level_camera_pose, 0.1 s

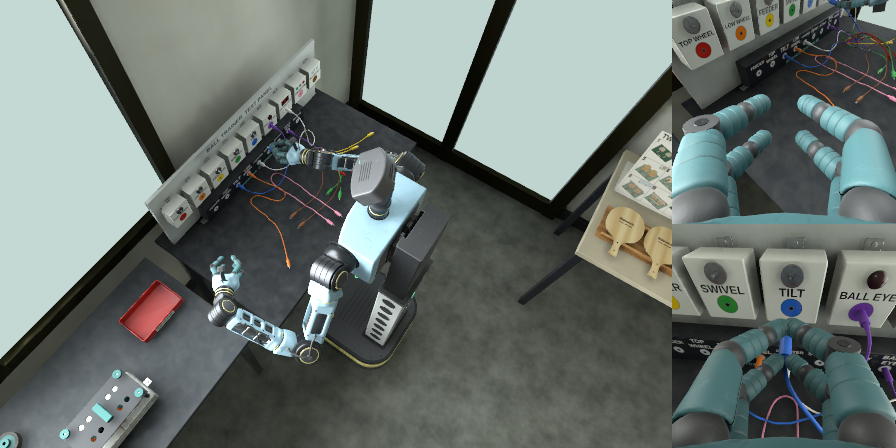R -199 1508 1093, -85 30 44, 46 0 89, 0, tips 19 -3 131, 19 7 133, -19 8 131, -19 -7 132. L -327 1477 597, -9 43 90, 100 0 10, 22, tips 19 19 131, 19 -19 131, -19 -19 131, -19 19 131. Base. Camera 1731, 2 89 45, 100 -3 0
R450877523415530544546500589000t500500500i500500500m500500500r500500500 L418869399491543590600500510022t500500500i500500500m500500500r500500500 B500500500

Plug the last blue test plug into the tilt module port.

R444880526420526554556500583000t500524484i500462472m500467478r500535475
